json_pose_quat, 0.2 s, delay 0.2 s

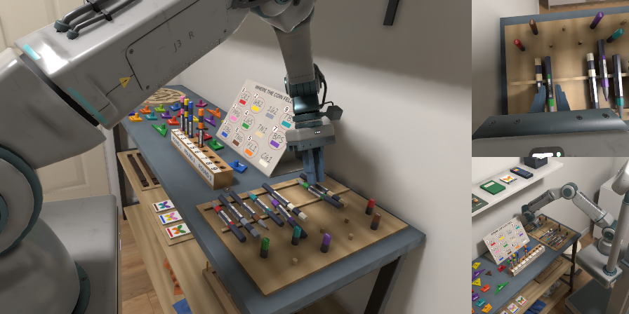R 604 226 56, 9 -40 -91, -98 -20 -1, 18. Base. Camera 202 -280 391, 33 84 -43, 94 -33 7
{"arm": {"position": [0.604, 0.226, 0.056], "rotation": [0.132, 0.756, -0.620, 0.165], "gripper": 0.018}, "base": [0.000, 0.000, 0.000]}

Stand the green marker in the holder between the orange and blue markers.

{"arm": {"position": [0.604, 0.226, 0.051], "rotation": [0.132, 0.756, -0.619, 0.166]}}
